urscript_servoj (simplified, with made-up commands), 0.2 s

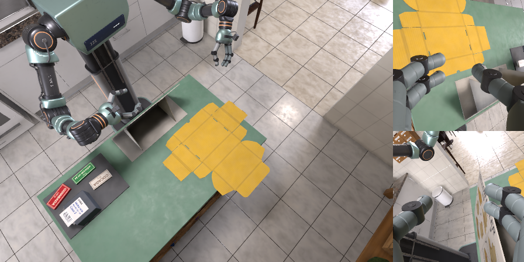R joints 24 32 105 110 -99 68, 453 -161 418, -11 94 -32, 86 -7 -50, 60, tips 0 -39 145, 12 38 147, -12 38 147. L joints 29 36 98 74 -92 93, 589 273 350, 39 -61 -69, -36 -79 50, 30, tips 0 24 146, 12 -23 147, -12 -23 147. Torso joints 892. Base. Camera 1003 -370 1251, -27 30 -91, 76 65 -1
right: servoj([0.4220, 0.5633, 1.8329, 1.9203, -1.7193, 1.1791])
right: rq_move(133)
right: set_thumb([0.000, -0.039, 0.145])
right: set_index([0.012, 0.038, 0.147])
right: set_middle([-0.012, 0.038, 0.147])
left: servoj([0.5072, 0.6255, 1.7095, 1.2865, -1.5972, 1.6270])
left: rq_move(194)
left: set_thumb([0.000, 0.024, 0.146])
left: set_index([0.012, -0.023, 0.147])
left: set_middle([-0.012, -0.023, 0.147])
set_torso([0.892])
set_base([0.000, 0.000, 0.0000])

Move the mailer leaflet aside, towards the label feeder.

right: servoj([0.4337, 0.5661, 1.8357, 1.9264, -1.7201, 1.1923])
left: servoj([0.5187, 0.6264, 1.7125, 1.2882, -1.6069, 1.6369])
set_torso([0.867])
set_base([0.000, 0.000, 0.0002])
